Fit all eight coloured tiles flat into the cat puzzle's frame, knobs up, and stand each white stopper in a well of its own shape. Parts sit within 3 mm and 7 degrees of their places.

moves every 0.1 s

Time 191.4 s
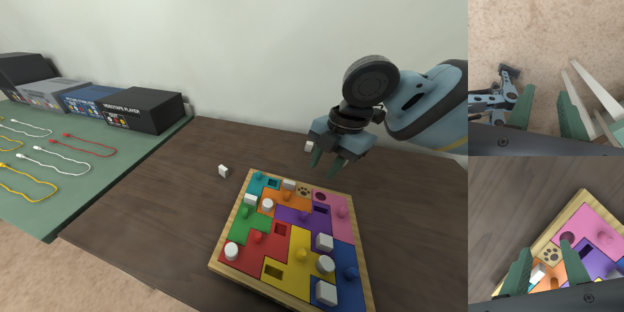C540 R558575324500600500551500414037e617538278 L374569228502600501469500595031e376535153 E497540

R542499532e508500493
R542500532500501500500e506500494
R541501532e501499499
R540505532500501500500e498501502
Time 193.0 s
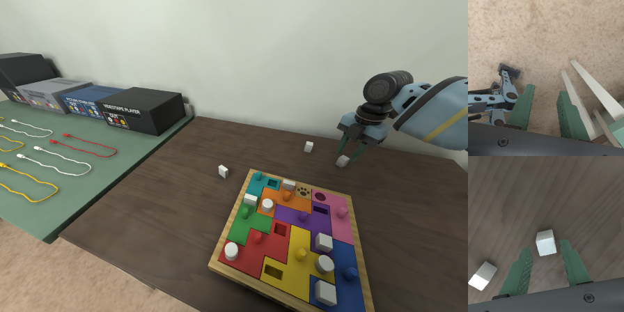C540 R593587350501600500549499413037e618543278 L374569228502600501469500595031e376536153 E497540

R500514500
R500511500
R501507500
R500504500
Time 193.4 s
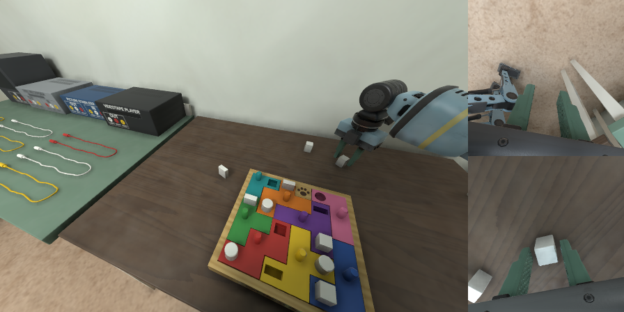C540 R594591350501600500549499413037e619545278 L374569228502600501469500595031e376536153 E497540

hold
R500500500
R500500500500499500463
hold
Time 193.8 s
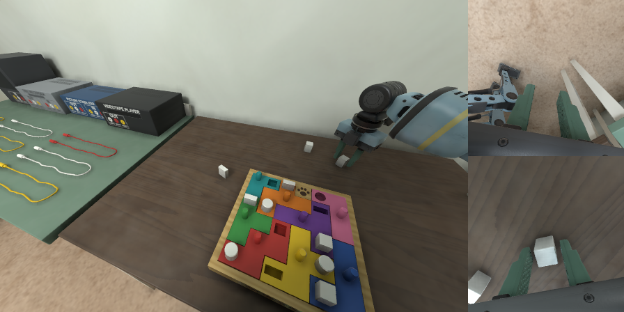C540 R594592350501600500550499413033e619545278 L374569228502600501469500595031e376536153 E497540

hold
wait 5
R501500500
hold
hold
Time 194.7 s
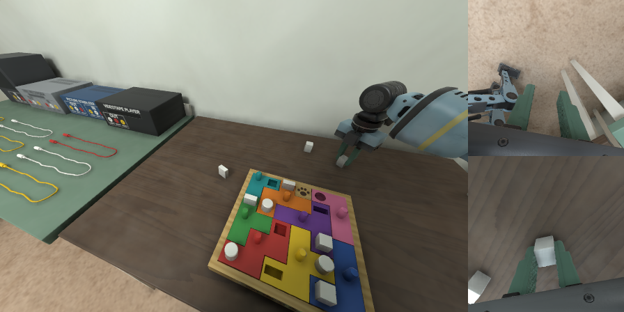C540 R594592350501600500550499413023e619545278 L374569228502600501469500595031e376536153 E497540

hold
R499487498500501500500
R496475496500502500500
R488469489500504500500e502487498
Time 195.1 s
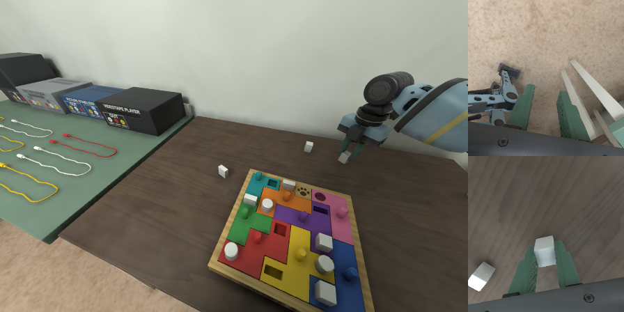C540 R592585348501600500548500412023e619543277 L374569228502600501469500595031e376536153 E497540

R478471481500508500500e504488496
R470477473500512500500e506491494
R463484467499514501500e504494496
R460491464499515501500
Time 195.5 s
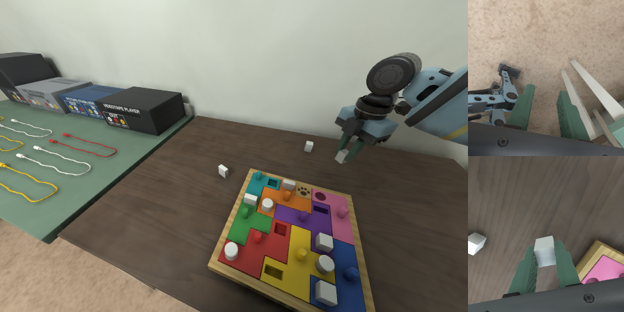C540 R578575336501600501531501405023e621539275 L374569228502600501469500595031e376536153 E497540

R459496464499515500500
R459500463499515500500
R459501463499516500500
R458501464499516501500e491497508
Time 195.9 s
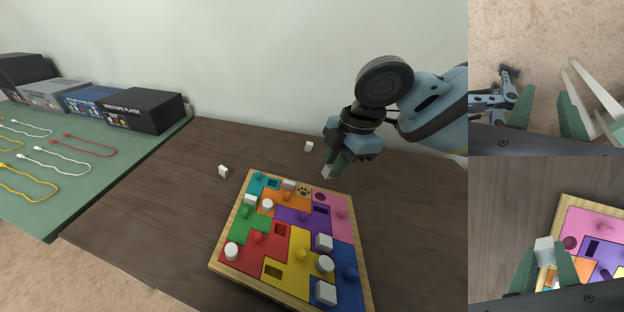C540 R560575320501600500507500400023e620539276 L374569228502600501469500595031e376535153 E497540

R458501464499515501500e490495509
R458501464500515500500
R459501464500516500500
R459503464499516501500
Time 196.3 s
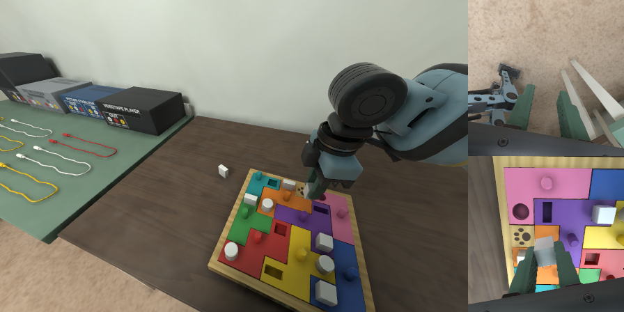C540 R542575305501600501483501401023e614536281 L374569228501600501469500595031e376535153 E497540

R459505465499515501500
R463508469499514500500
R469512475500512500500
R481515484500507501500e485502508
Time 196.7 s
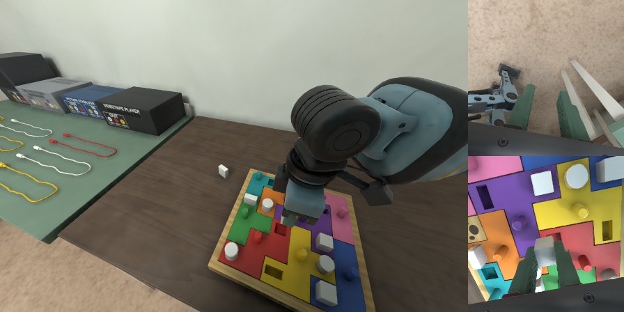C540 R527579292501600500465501406023e603536289 L374569228502600501469500595031e376535153 E497540

R491515492500503501500
R497509497
R499503499
hold
R500500500
hold
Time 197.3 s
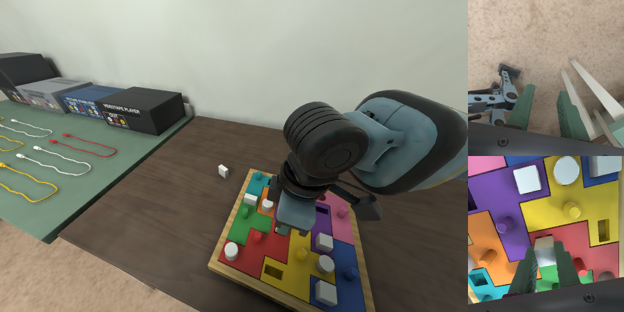C540 R525582291500600500464500407023e601537289 L374569228502600501469500595031e376535153 E497540

R500502501
R499503501500501500500
R499505501
R500507501
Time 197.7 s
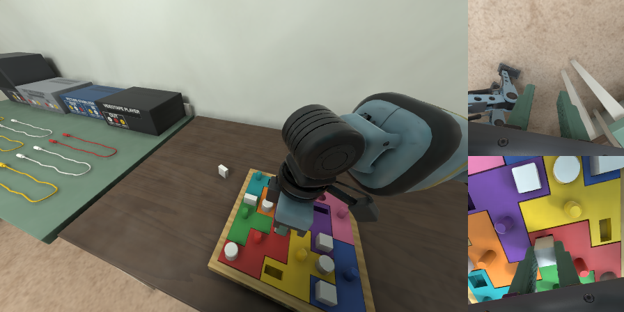C540 R525584291500600500463500407023e601538290 L374569228502600501469500595031e376535153 E497540

R500508500
R500509500
R500506500
hold
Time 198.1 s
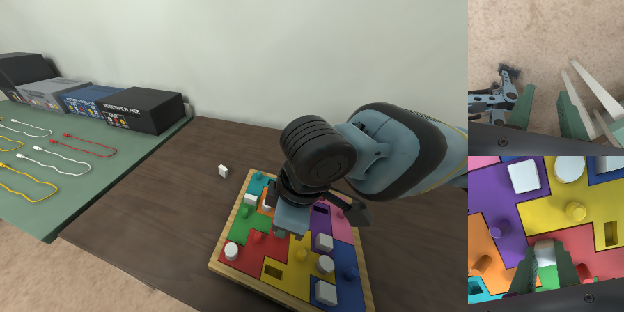C540 R525587291500600500463500407023e601540290 L374569228502600501469500595031e376535153 E497540

R500500500500500501500
hold
R500500500500500500512
hold
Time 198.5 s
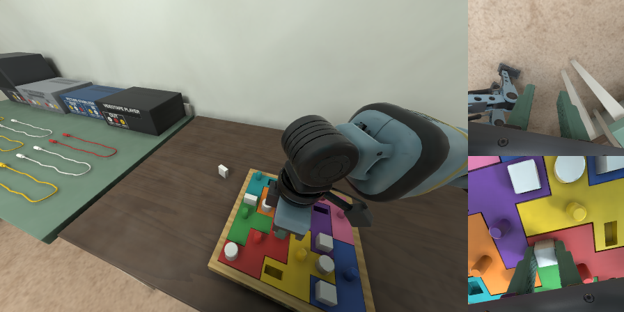C540 R525587291499600500463500407033e602540289 L374569228502600501469500595031e376535153 E497540

hold
hold
R500498500
R500489500
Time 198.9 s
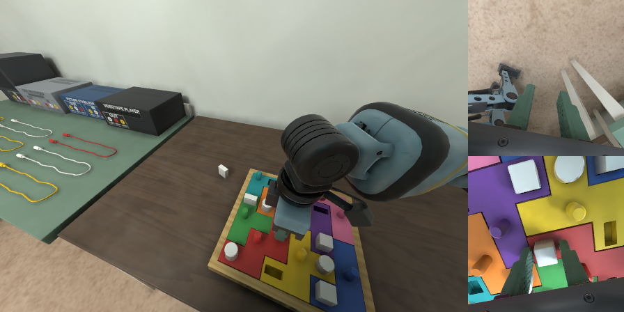C540 R525587291500600500463500407035e602540289 L374569228502600501469500595031e376535153 E497540

R501479501
R504476507
R509478515500500500504
R515484526
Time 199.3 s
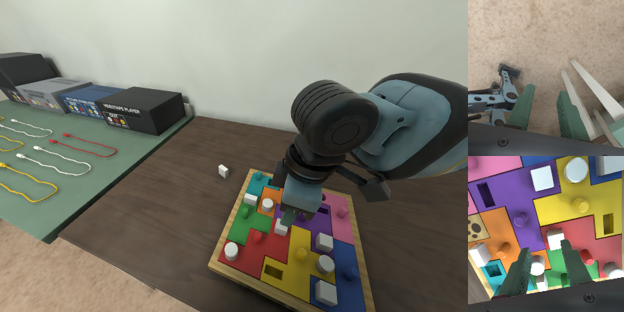C540 R528576296499600500463500407039e603536289 L374569228502600501469500595031e376535153 E497540

R520490535e513495492
R524495542500501500500
R526499544
R526501544
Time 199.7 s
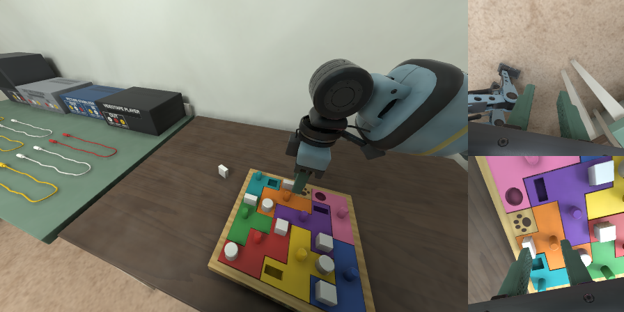C540 R539575314499600500462500407039e608535285 L374569228502600501469500595031e376535153 E497540

R526500545
R526500545
R526501545501501500500e497498502
R525501545e495497503
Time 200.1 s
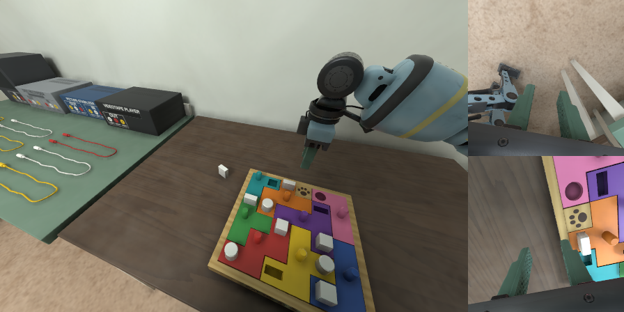C540 R551575334500600500461500408039e608536285 L374569228502600501469500595031e376535153 E497540

R525500545501501499500e490497506
R525500545
R524501545501501500500
R524504545
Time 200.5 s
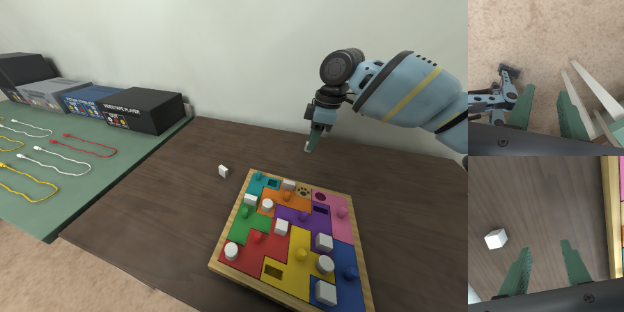C540 R562575353500600500460500408039e603536289 L374569228502600501469500595031e376535153 E497540

R524507545
R521512540
R517516532
R510517521501501499500
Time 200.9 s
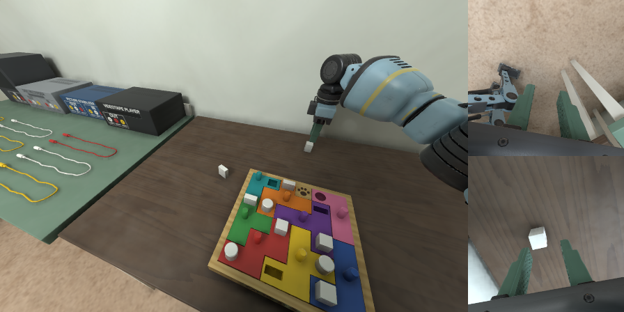C540 R571581368500600499460499408039e590536294 L374569228501600501469500595031e376535153 E497540

R504516511
R501511505
hold
hold
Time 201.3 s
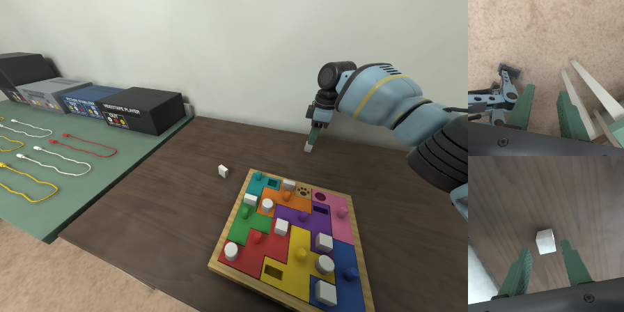C540 R572585370501600500459500409039e587538295 L374569228502600501469500595031e376535153 E497540

hold
R500505500500499500500
R500510500
R500513500
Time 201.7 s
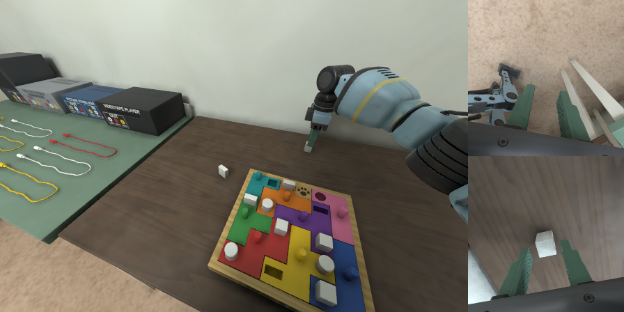C540 R572587370501600500460500408039e588539295 L374569228502600501469500595031e376535153 E497540

R500513500
R500511500
R500507500
R500504500
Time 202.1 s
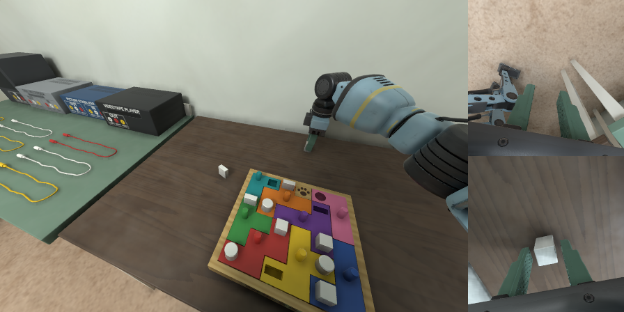C540 R572592370501600500460500408039e588542295 L374569228502600501469500595031e376535153 E497540

hold
hold
R500500500500500500461
hold
hold
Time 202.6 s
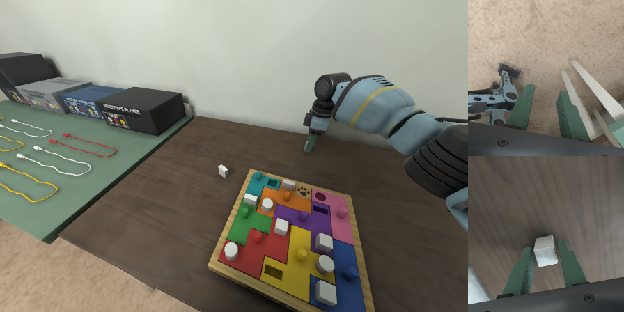C540 R572592370501600500460500408025e588542295 L374569228502600501469500595031e376535153 E497540

hold
hold
hold
R499487499e501490499
R497475496
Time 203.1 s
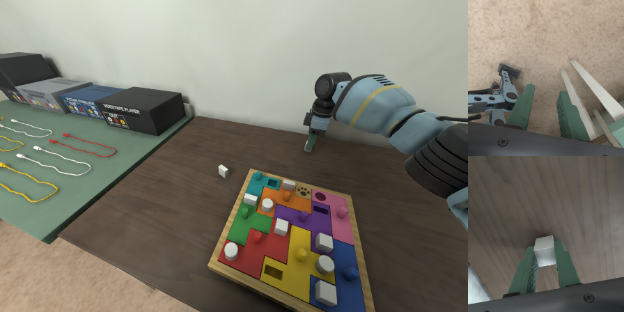C540 R572590370501600500460500408023e588540295 L374569228501600501469500595031e376535153 E497540

R490470488
R482471480500499500500
R473477471
R467484464
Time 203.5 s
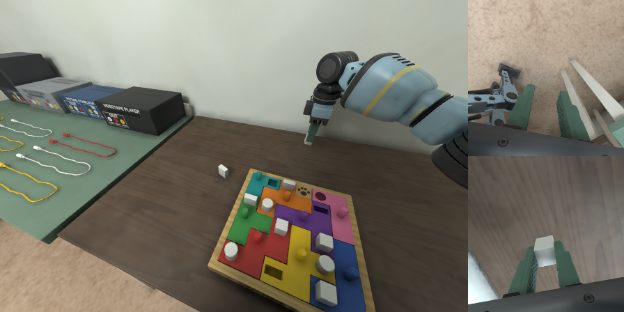C540 R564577362501600501461501408023e595535292 L374569228502600501469500595031e376535153 E497540

R465491461499499500500
R464496461e509499496
R463500461e504498498
R463501461499499501500
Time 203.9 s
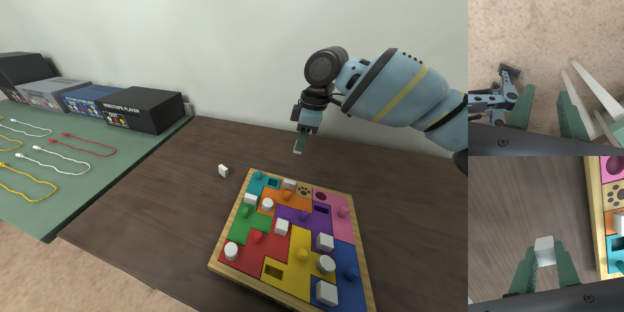C540 R550574347501600501462502408023e599535290 L374568228502600501469500595031e376535153 E497540

R463503461
R464506462499499500500
R467508466
R472512472
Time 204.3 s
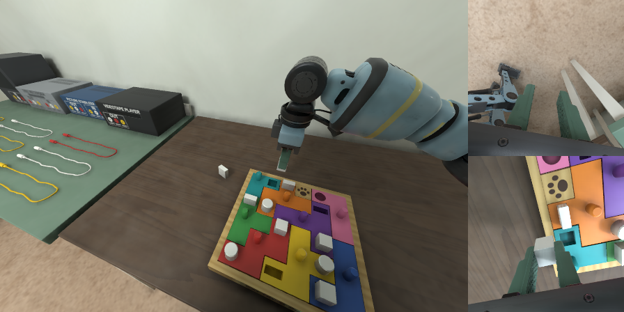C540 R532577329501600501463501407023e598537291 L374569228502600501469500595031e376536153 E497540

R482515482
R491515491e499505501
R497510497e501503500
hold
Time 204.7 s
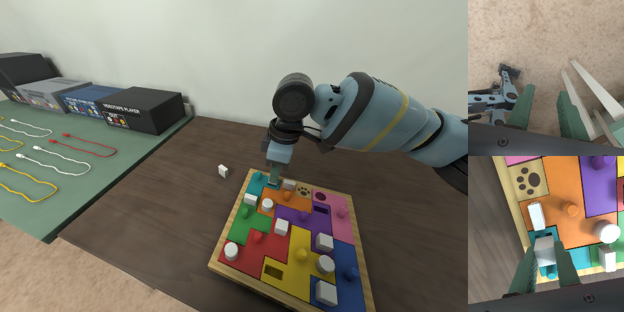C540 R527582324500600500463501407023e596539292 L374569228501600501469500595031e376535153 E497540

hold
hold
R500503501
R501505501
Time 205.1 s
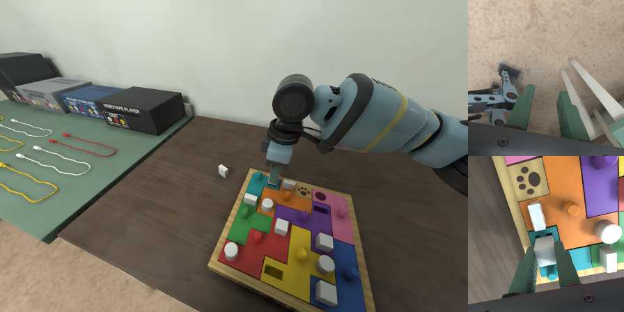C540 R527583324500600500463500407023e596539292 L374569228502600501469500595031e376535153 E497540

R501506501500499501500
R500507500
R500508500500500500500
R500509500
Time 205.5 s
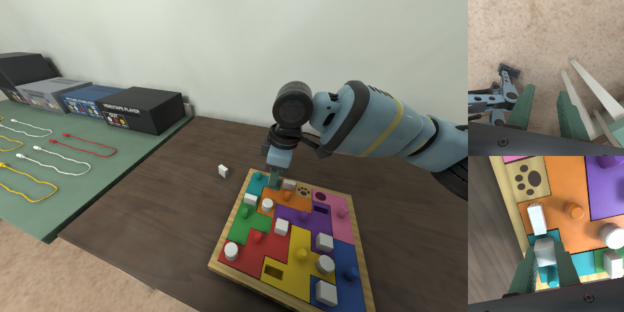C540 R527586324500600500464500407023e597541292 L374569228502600501469500595031e376535153 E497540

R500506500
hold
hold
R500500500500500500512
hold
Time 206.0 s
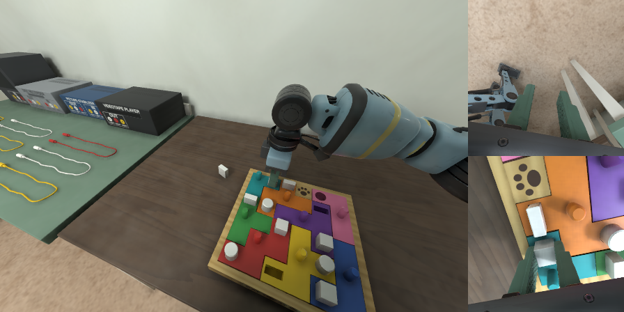C540 R527587324500600500464500407027e597542292 L374569228502600501469500595031e376535153 E497540

hold
hold
R500494500
R500483500
